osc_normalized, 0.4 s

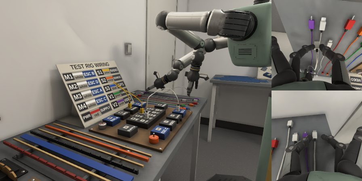R 708 141 31, 82 21 -53, 29 -96 6, 24, tips 0 -21 145, 23 103 129, 0 20 146, -23 102 129. L 381 74 57, 19 0 -98, -38 92 -7, 10, tips 0 16 146, 23 -102 129, 0 -12 144, -23 -103 129. Base. Camera -297 1063 317, 77 -60 -21, -62 -79 0

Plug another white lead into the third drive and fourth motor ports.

[0.042, -0.021, -0.049, 0.004, -0.003, -0.017, 0.63, 0.000, 0.000, 0.000, 0.000, 0.000, 0.000, 0.000, 0.000, 0.000, 0.000, 0.000, 0.000, 0.000, 0.002, 0.000, 0.000, 0.000, 0.000, 1.00, 0.000, 0.000, 0.000, 0.000, 0.000, 0.000, 0.000, 0.000, 0.000, 0.000, 0.000, 0.000, 0.000, 0.000, 0.000]
